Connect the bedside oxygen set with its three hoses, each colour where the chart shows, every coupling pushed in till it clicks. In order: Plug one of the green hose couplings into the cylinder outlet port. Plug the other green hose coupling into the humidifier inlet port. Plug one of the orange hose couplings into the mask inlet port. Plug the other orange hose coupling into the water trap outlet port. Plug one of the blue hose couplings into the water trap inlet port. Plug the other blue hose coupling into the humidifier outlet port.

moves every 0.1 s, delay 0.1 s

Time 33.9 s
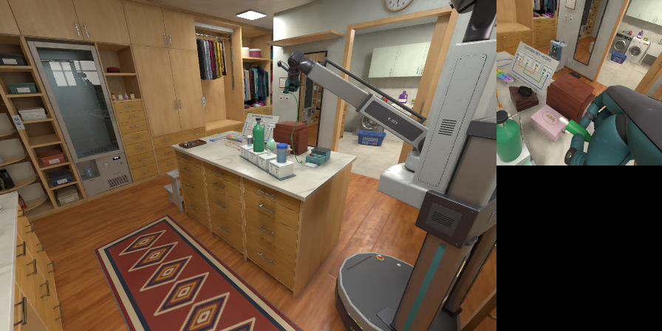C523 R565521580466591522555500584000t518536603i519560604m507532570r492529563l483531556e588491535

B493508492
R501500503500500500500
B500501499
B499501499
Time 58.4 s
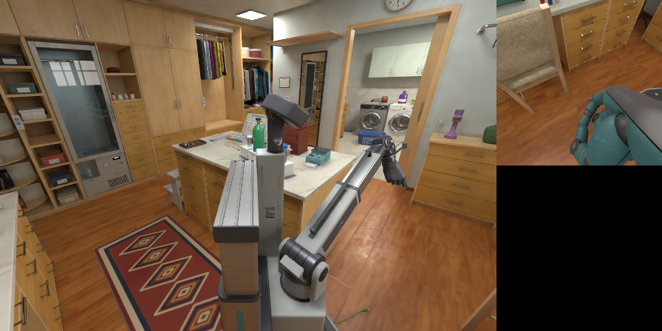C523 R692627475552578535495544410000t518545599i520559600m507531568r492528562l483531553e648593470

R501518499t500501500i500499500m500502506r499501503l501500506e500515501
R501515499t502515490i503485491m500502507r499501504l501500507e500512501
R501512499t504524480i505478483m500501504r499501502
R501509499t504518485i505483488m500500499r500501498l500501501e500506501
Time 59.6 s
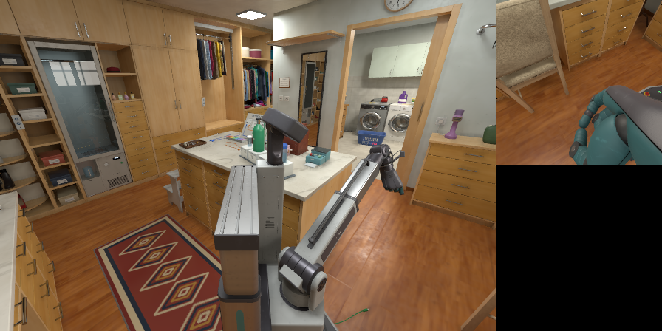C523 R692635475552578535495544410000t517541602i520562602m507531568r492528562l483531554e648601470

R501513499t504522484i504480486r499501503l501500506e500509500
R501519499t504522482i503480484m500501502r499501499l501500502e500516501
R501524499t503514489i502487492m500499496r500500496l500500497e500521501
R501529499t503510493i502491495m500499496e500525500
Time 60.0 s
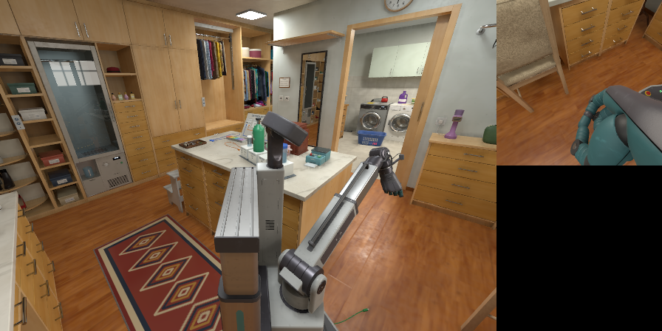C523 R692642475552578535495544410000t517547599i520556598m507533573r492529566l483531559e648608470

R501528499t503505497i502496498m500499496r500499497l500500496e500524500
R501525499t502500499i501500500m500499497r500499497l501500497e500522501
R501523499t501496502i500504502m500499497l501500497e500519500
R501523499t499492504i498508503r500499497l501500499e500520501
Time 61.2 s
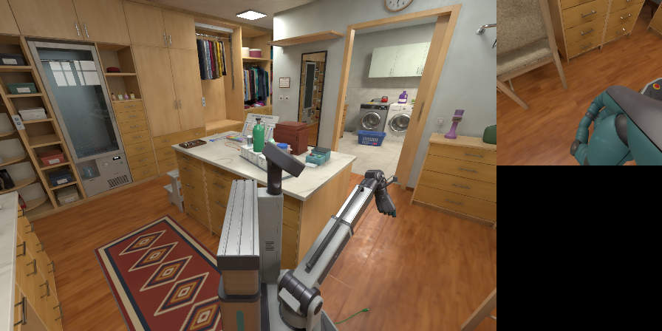C523 R692670475552578535495544410000t518547599i520556599m507533571r492529565l483531557e648635471

Rt500499500i501501500m500499497r500499497l501500497
Rt500494503i500506503m500499497r500499497l501500497
Rt499492504i498508503m500500499l500501500
Rt500497501i499503501m500501504r500501502l501500505
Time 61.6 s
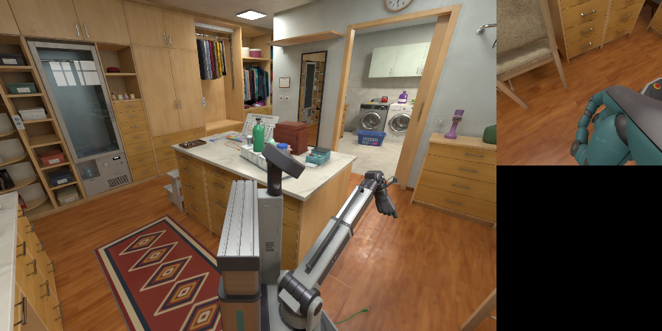C523 R692670475552578535495544410000t518544601i521560601m507531567r492528562l483531553e648636471

Rt502511492i502490493m500502507r499501504l501500507
Rt504522483i505479485
R501505499t504519484i503481486l500500502
R501513499499499500500t501505496i500494496m499501505r500500503l500501504
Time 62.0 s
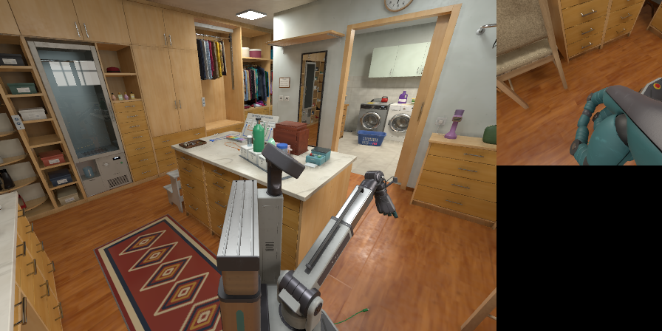C523 R692671475552578535495544410000t517547598i521555598m507533574r492529567l483530559e648636470

R502524499498498500500t500488505i499509505m499501505l500500507
R503536498497497501500t499479507i498517507m499503511r500502510l500501508
R503544498496496502500t498480505m500503510
R501549498495496503500t500486503i497509503m500502507r499502506
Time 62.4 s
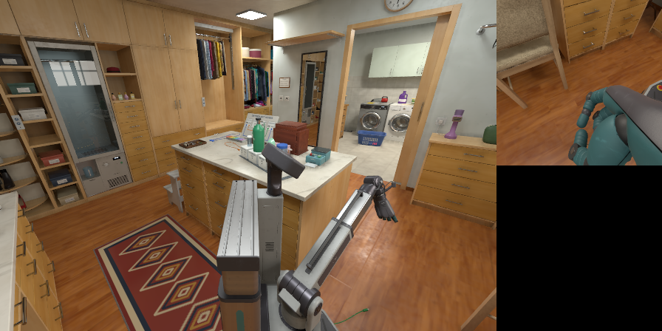C523 R693683475550580534497541409002t517533603i521566603m506535582r492530574l482531565e649648471

R500550498494497504500i498502501l500501505
R500550498494497505500t501498500i498499500
R499550498495497504500t501500500l500501502
R498550498495498504500t500501499l500501502
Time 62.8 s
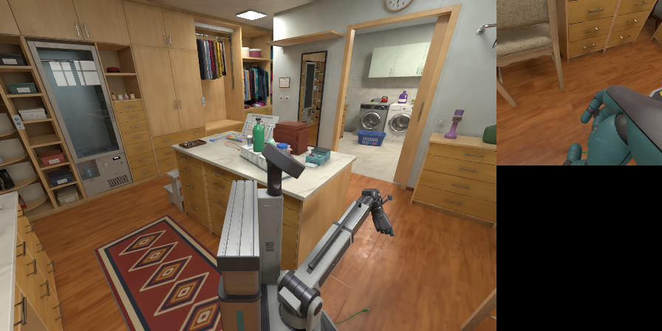C523 R693704474544585530500533406014t517524604i518571605m506536587r491532578l482532570e650667472

R498551498495498504500i500499500
R498551498495498504500t500501500l500500501
R498551497495498503500t500501500
R498551498496497503500
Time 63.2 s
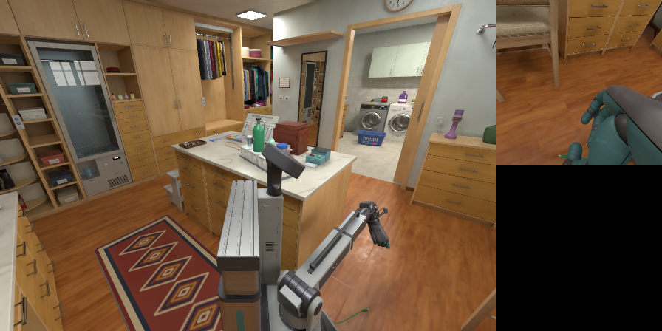C523 R692726473538589524501526403013t517525604i518570605m506536587r491532579l482532570e650685474

R497552498496497503500t500501500
R497552498496498502500
R497552498497498502500
R497552497497497502500
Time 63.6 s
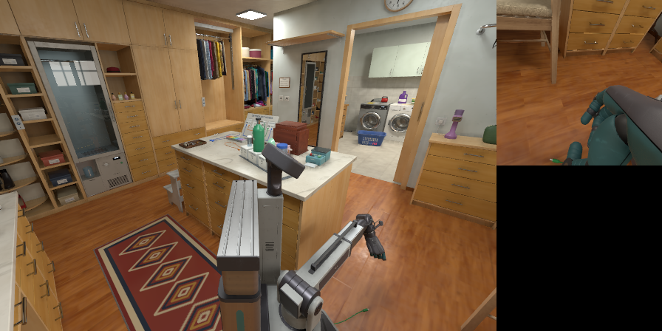C523 R690749473534592520504520402012t517526604i518570605m506536587r491532579l482532570e649705475

R497553497497497501500
R497553497498498501500
R497553497498498501500
R497553498497497501500
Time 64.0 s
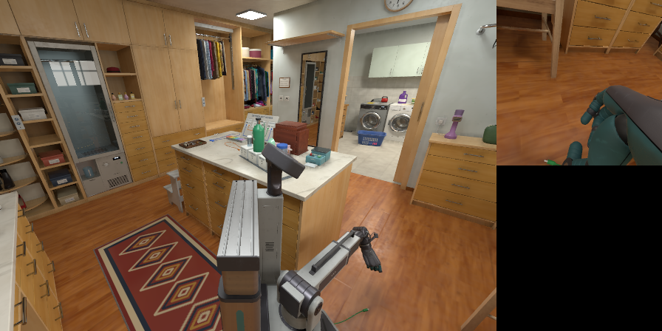C523 R689772472532593517508516402012t517526604i518570605m506536587r491532579l482532570e648724475

R497553498497497501500
R498553497498498500500
R498553497498498500500
R497553498498497500500
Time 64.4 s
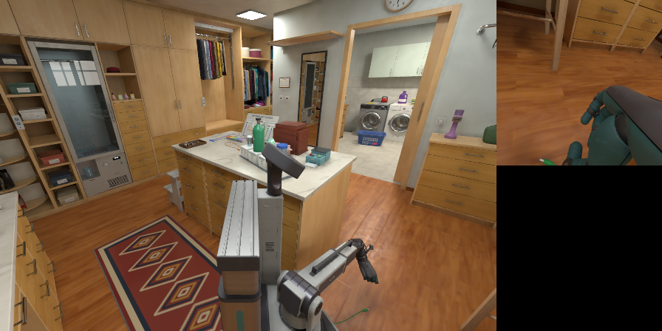C523 R688795471531594515512512401012t517526604i518570605m506536587r491532579l482532570e647745475

R497552498498497500500
R497552498498498500500
R496553498497498500500
R496553498497498500500
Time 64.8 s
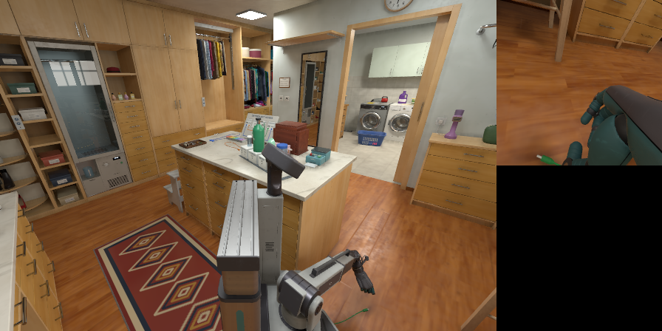C523 R687818470531594512515508402012t517526604i518570605m506536587r491532579l482532570e646765476

R497553498497498499500
R497553498497498499500
R497550498497498500500
R497542498498498500500
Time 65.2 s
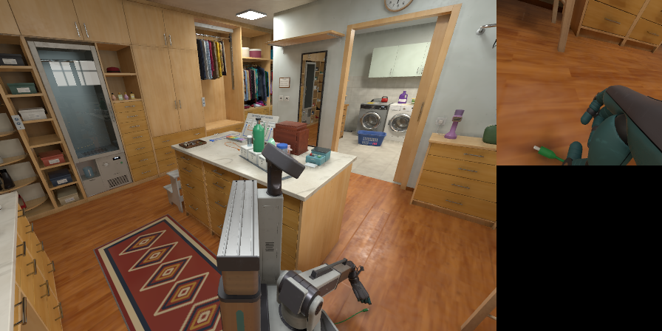C523 R686841470531595508519502402012t517526604i518570605m506536587r491532579l482532570e645786478

R498532499499499499500
R499521499499499499500t500501500
R499512500
R499506500
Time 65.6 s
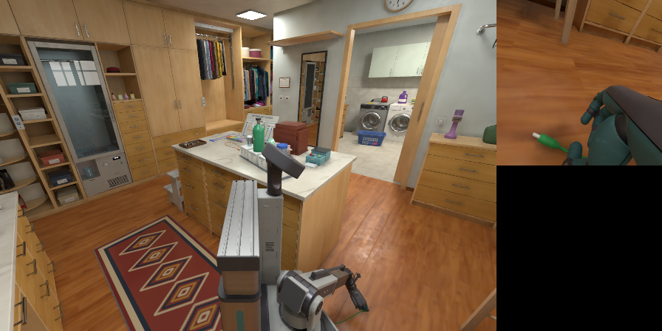C523 R685853469532594507521500402011t517527604i518570605m506536587r491532579l482532570e644796478

hold
hold
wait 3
R499502501
hold
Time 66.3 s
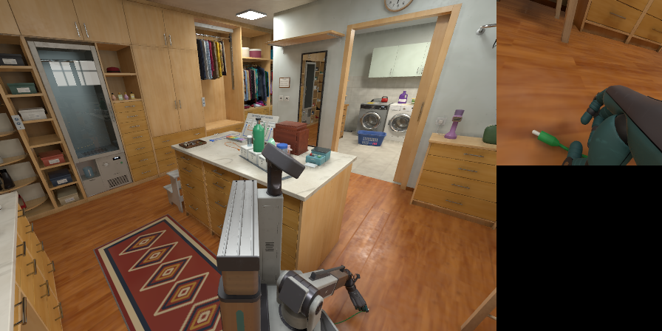C523 R685854469532594507521500402011t517527604i518570605m506536587r491532579l482532570e644796478

hold
R506506501
R512512502
R516518503500500501500
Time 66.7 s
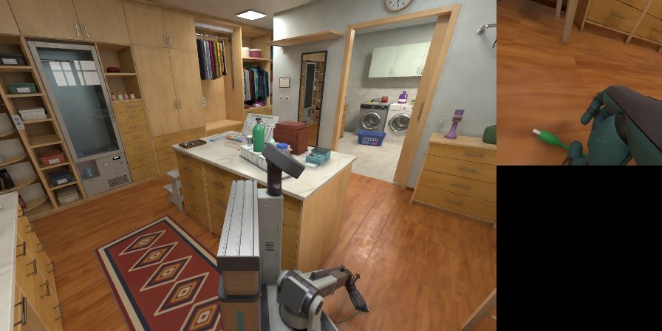C523 R686856470532594507521500402011t517527604i518570605m506536587r491532579l482532570e646798479

R518522503
R515522502
R510519502
R506516501
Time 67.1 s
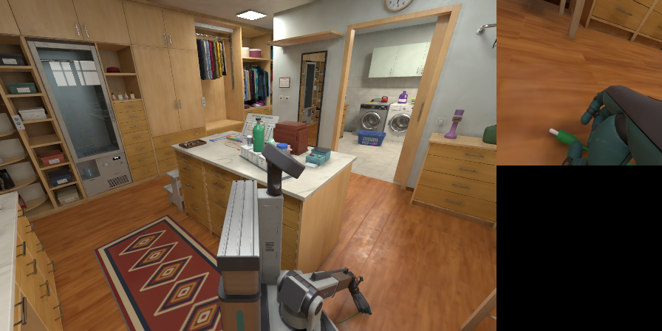C523 R693864471531595507521500402011t517527604i518570605m506536587r491532579l482532570e653806481

R504514500
R502512500
R501509500
R500505500
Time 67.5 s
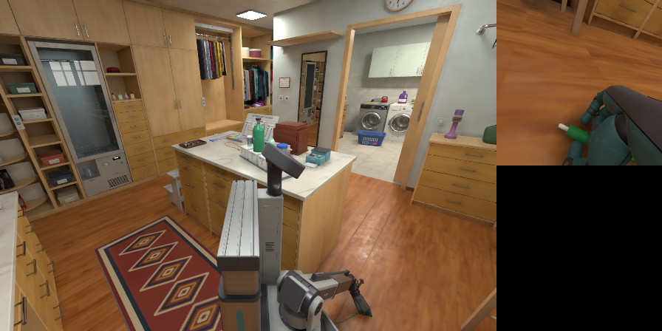C523 R695869471531595507521500402011t517527604i518570605m506536587r491532579l482532570e654811481

hold
Rt500504499i500496499m500499498r500499497l501500499
Rt501509497i501492497m500498496r501499496l501499496
Rt501513495i502487494m500498496
Rt502520490i504481489m500498496r500499496l501499496
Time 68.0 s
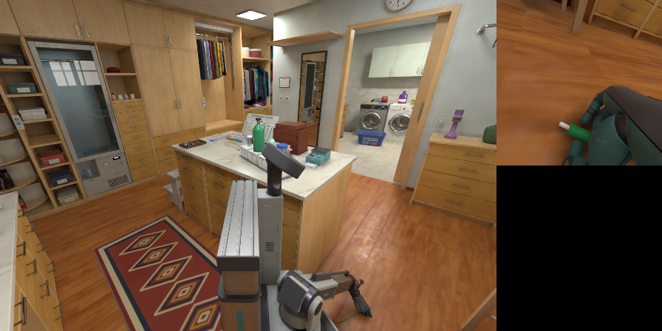C523 R695870471531595507521500402002t518532602i518565603m506535584r491531576l482531567e654811481

Rt503522488i504480487m500498496r500499496l501500496
Rt502517492i503486493m500499496r500499496l502500496
Rt501514492i502489496m500499496r500499496l501500496
Rt501511493i502492498m500499496r500499496l501500496
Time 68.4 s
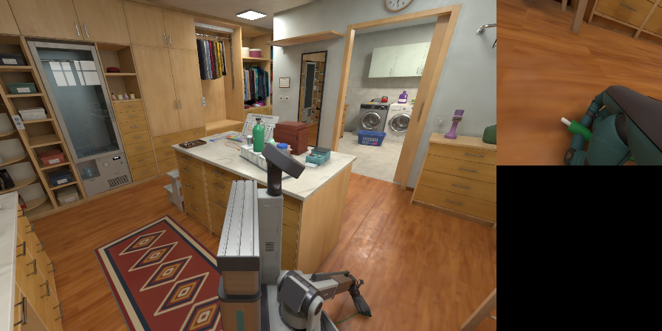C523 R695870471531595507521500402000t518537603i519560601m507533579r492530572l484531562e654811481

Rt501514490i502488494m500499496r500499496l500499496
Rt502516488i502485491m500499496r500499496l500500497
Rt502519486i501483488m500499496r500499496l500500498
Rt503521483i501481486m500500497r500500496
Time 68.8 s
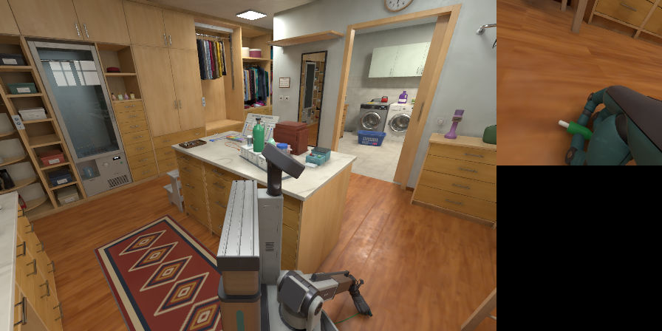C523 R695870471531595507521500402000t518537603i521560602m507532574r492529568l484530558e654811481

R500500500t503522483m500500497
R500493500t503525480i504478484m500501498r500500497
R500484501t503525481i504479486m500501498r500500497
R498472501t502521485i503483490m500500498r500500496l500500499
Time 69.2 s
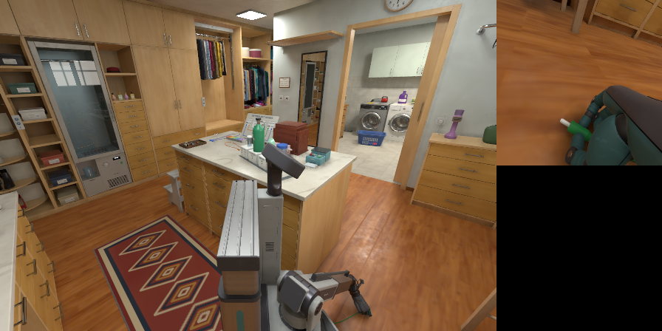C523 R695867471531595507521500402000t518537603i519559602m507532571r492528565l483531557e654807481

R497462501500500498500t502517488i502486492m500499497r500500496l500500498
R496455502501500496500t502513491i502490495m500500498
R495452502502499496500t502516489i502487492m501500500r500500499l500500501
R494451503502499495500t503519487i502484490m500501501
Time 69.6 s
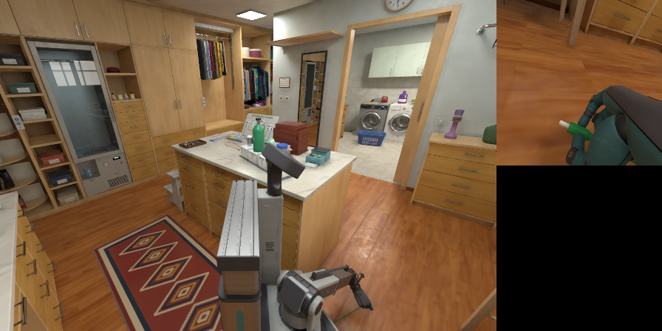C523 R693849472535593508521500402000t518537604i521560604m507532568r492528562l483531554e649790480

R494451503502500494500t503521484i502482487l501500502
R495451502502500493500t504523482i505480486
R496452502502499493500t504525479i505478483
R496453503502499492500t504526478i505478482
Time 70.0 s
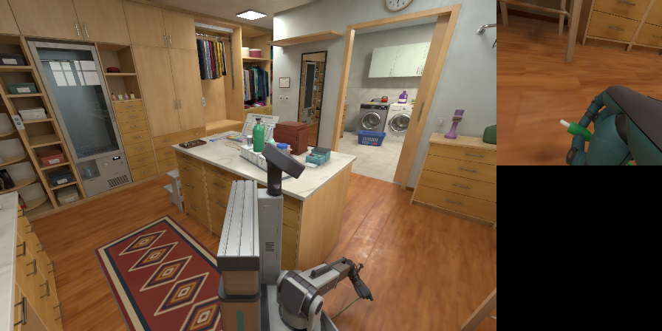C523 R691827473543590511522501402000t518537604i519560603m507532569r492528563l483531555e642772478

R496453503503499492500
R497452502503499492500i505478483l500500501
R497453502503499491500
R497454503503499491500
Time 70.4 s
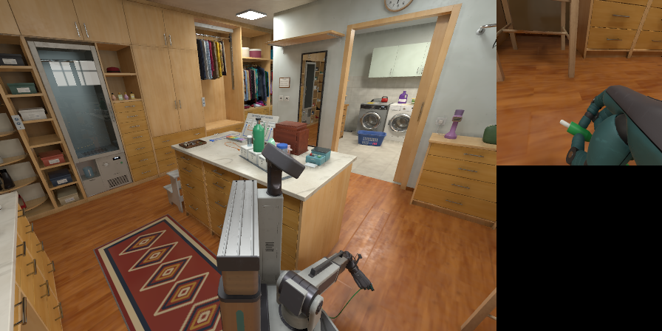C523 R689805474553583515524502403000t517537604i519559603m507532569r492528563l483531556e635756476

R498454503503499491500
R498453502503499490500
R498453502503499490500
R499454502503499491500
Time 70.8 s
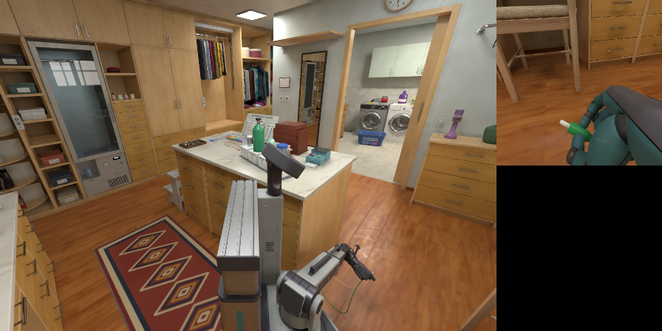C523 R688784475564575519525502403000t517537604i519559603m507532569r492528563l483531556e629742475

R499454502503499490500t505526477
R499454502503499490500
R500454502503499490500
R500455502503499490500
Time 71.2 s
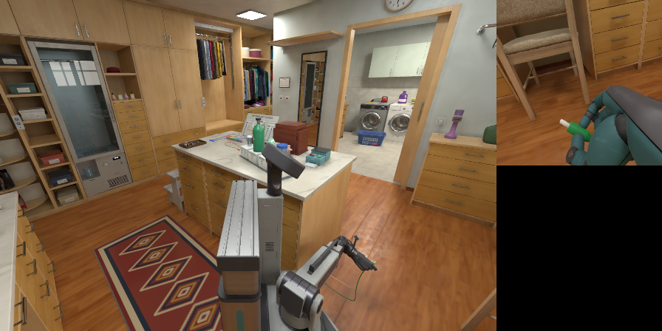C523 R687763476573564522527502404000t518537604i519559603m507532569r492528563l483531556e624728473

R500456502503499490500
R501458502503499490500
R501460502503499491500
R501462502503499492500
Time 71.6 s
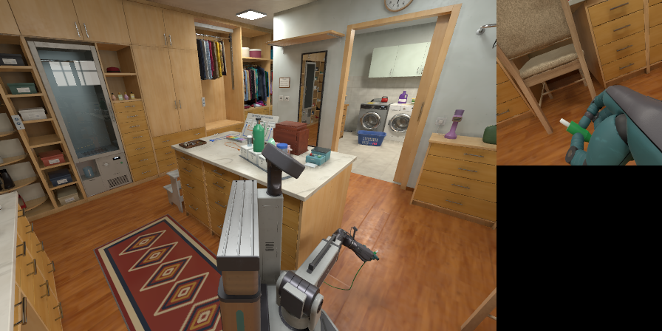C523 R687743477581553526529502404000t519537604i519559603m507532569r492528563l483531556e620717471

R502465502503499492500
R502468501503499492500
R502470501502499493500
R502472501502500494500t504526476i505479485
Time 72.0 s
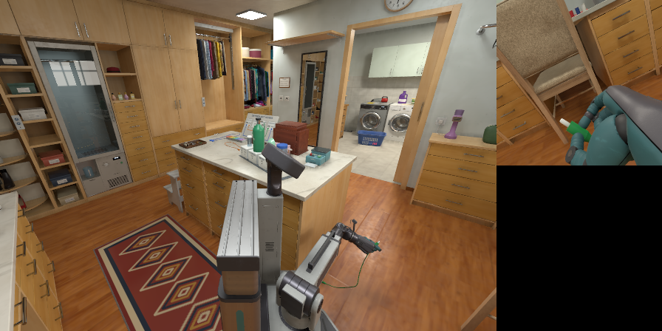C523 R688727478586542529530502405000t519537604i519559603m507532569r492528563l483531556e618709471

R502474500502500494500t503524478i504481487r499501499
R502474500502499494500t504526476i505479485
R502474500502499495500t503525478i505480486
R502473500502500495500t503521482i504483489r500500498l501500500
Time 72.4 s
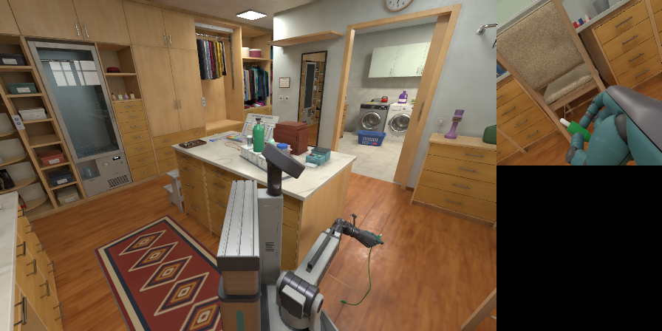C523 R688714478589534530531502405000t519538604i519559603m507532569r492529563l483531556e618702470

R502471500502500494500t502518486i503487493m500499499l501500499
R502468501502499493500t501515488i502490495
R503466501502499493500i502489494r500500499l501500501
R504462500502499493500t501517486i503485491m500501501
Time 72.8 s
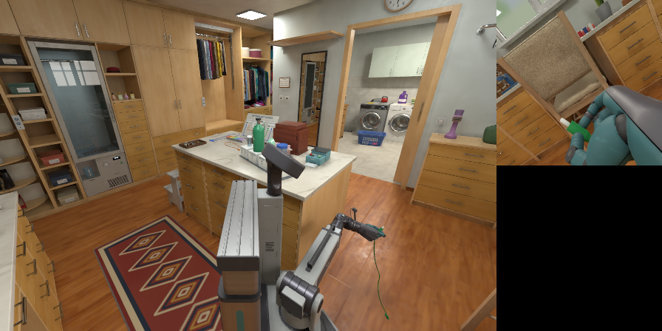C523 R689700478591526532532502405000t518538604i518561604m507532569r492529562l483531555e617694470

R504459500502499493500t502520484i504482488r499500500
R504457500503499493500t503522482i505480486
R505455500503499492500t504524480i505478484
R506453500502500492500t504526477i506477481
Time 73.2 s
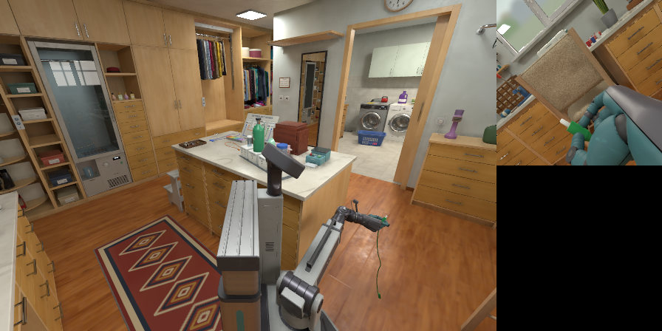C523 R690681479593516533534501406000t518538603i519560604m507533570r492528563l483531555e618683470

R506451500502500493500i506477482l500500501
R506451499502499493500
R507451499502499494500i505478483
R508450500502499495500
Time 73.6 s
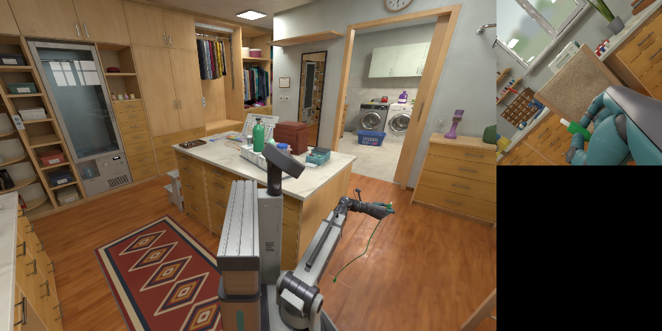C523 R693659478594506534534500406000t518538604i519560603m507533570r492528563l482531556e621668470

R509448500502500496500
R509447499501500497500
R510447498
R511447498
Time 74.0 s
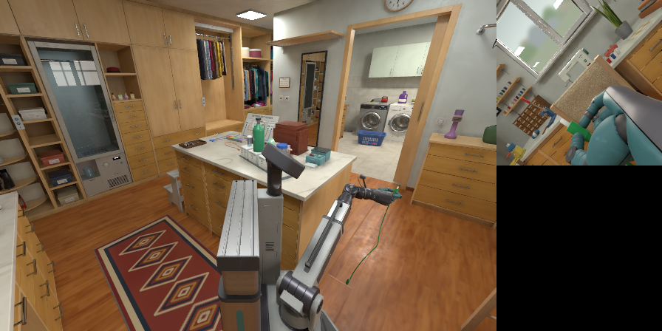C523 R696635478594501535535500406000t518538604i519560603m507533570r492528563l482531556e625649471

R511447498
R512447498
R513448497
R512451497
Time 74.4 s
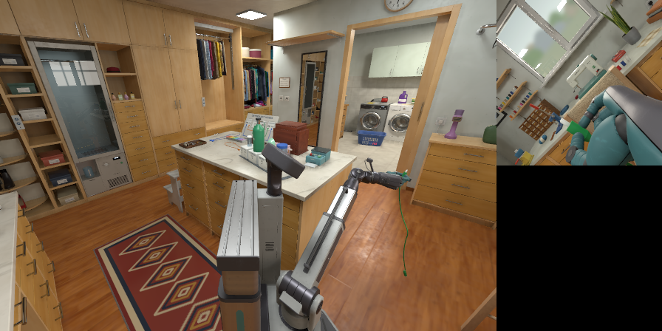C523 R701611478594501535535500406000t518538604i519560603m507533570r492528563l482531556e631628472

R511456498
R509468498
R507480498
R504488498
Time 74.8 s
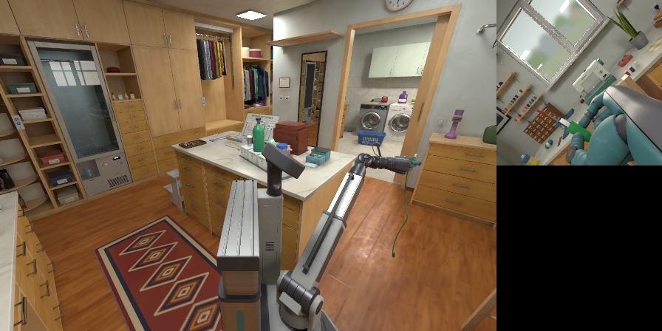C523 R704594477594501535535500406000t518538604i519560603m507533570r492528563l482531556e635614473

R503492498t503523480i504481487
Rt502519484i503484491m500499499r500500498l501500499
Rt501515487i502488494m500499498
R501501499t501514489i502490495m500500499
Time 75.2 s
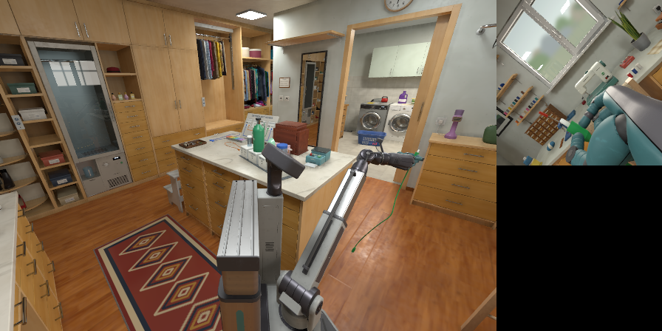C523 R705590476594501535535500406000t518538604i519560604m507532569r492528563l482531555e635612473

Rr500501500l501500501
hold
hold
R502502499
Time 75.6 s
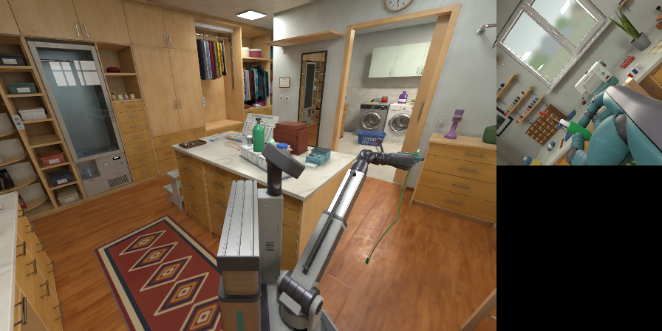C523 R705590476594500535535500406000t518538603i519561605m507532569r492529563l483531555e635612473

R502502498
hold
hold
hold
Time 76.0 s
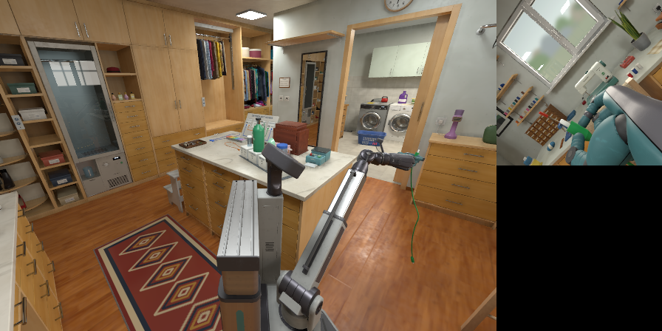C523 R705591476594500535535500406000t518537603i519561605m507532569r492529563l483531555e636612472

hold
hold
R501499499
R501496499
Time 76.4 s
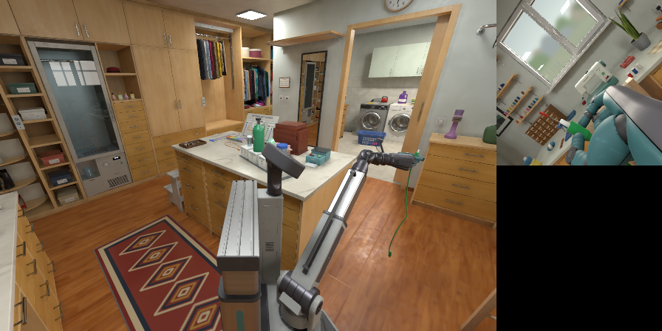C523 R705591476594500535535500406000t518537603i519561605m507532569r492529563l483531555e636612472

R501492499t502514491i502488494m500500501l501500502e501489501
R501489499e500485500
R501486499e501483501
R501484499e500480500
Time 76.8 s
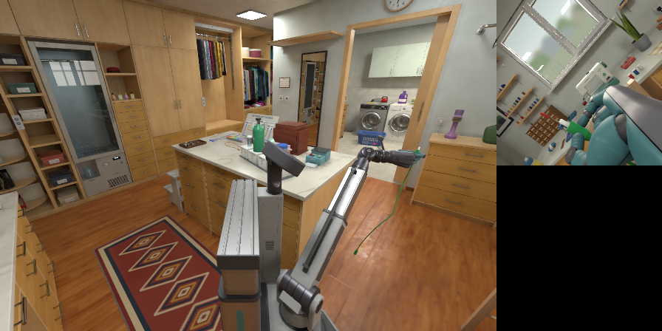C523 R705586476594500535535500406000t518537604i521561605m507532570r492529563l483530556e636606473

R501481499e500477500
R501478499e501475501
R501475499e501472500
R501477498i499488492e501474500
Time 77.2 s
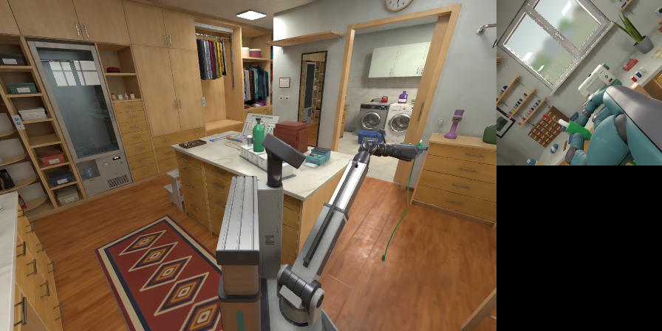C523 R705576476594500535535500406000t519537604i522561605m507532570r492529564l483530556e636596473

R501479498e501477501
R501481499e500477500
R501483499e501480501
R501483499e500479500
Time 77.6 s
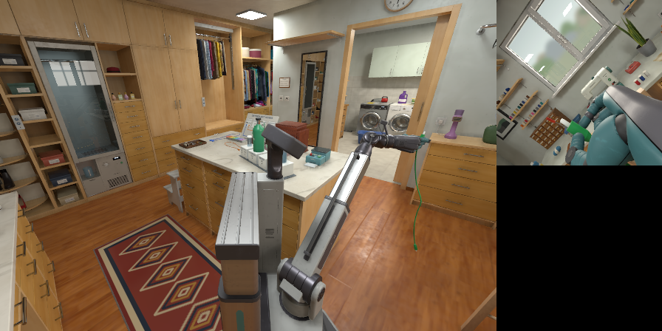C523 R705566476594500535535500406000t518537603i518561604m507532570r492529564l483530556e636587473

R501483499e501480501
R501481499e501478501
R502480499e501476500
R501481499e501478501
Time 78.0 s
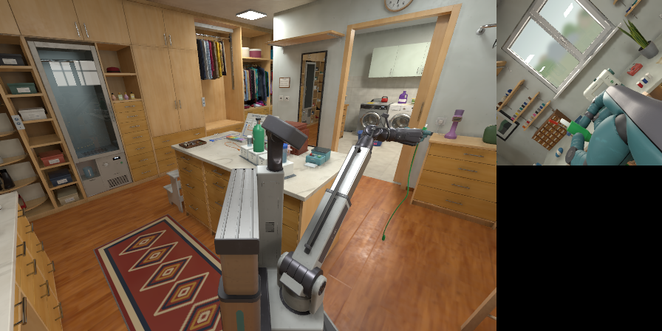C523 R705558476594500535535500406000t518537604i518561604m507532570r492529564l483530556e636578473

R501482499e500478501
R501480499e501477501
R501479498e500476501
R501478498e500475500
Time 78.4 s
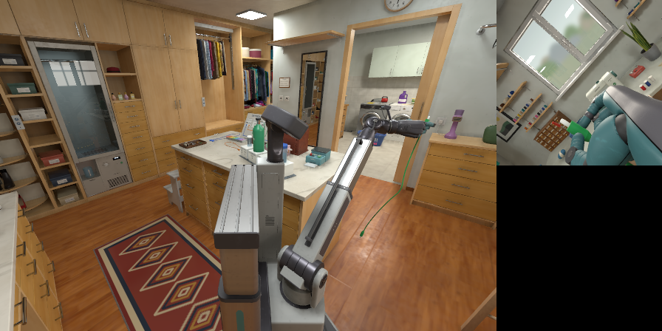C523 R705549476594500535535500406000t518537604i519561604m507532570r492529564l483530556e636569473

R501483499e500479501
R502483499e501479500
R502481499e501478501
R501483499e500479501
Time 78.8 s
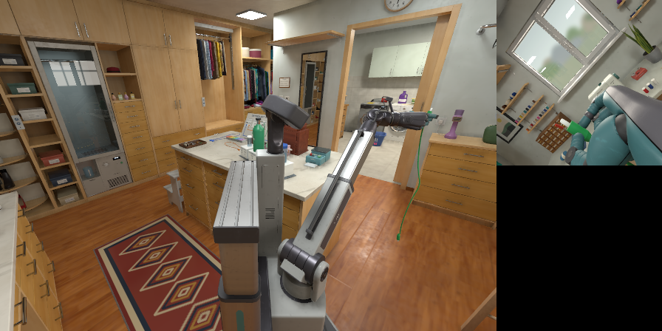C523 R706540476594500535535500406000t518537604i519561604m507532570r492529564l483530556e636560473

R501482499e500478500
R501480498e500477501
R501479498e501476500
R501479499e500475500
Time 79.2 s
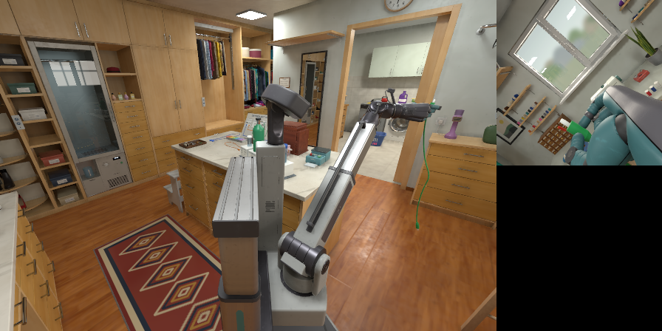C523 R705531476594500535535500406000t518537604i519561604m507532570r492529564l483530556e636551472

R501482499e500478501
R501481499e500477500
R502480499e501477501
R502484498e501480500
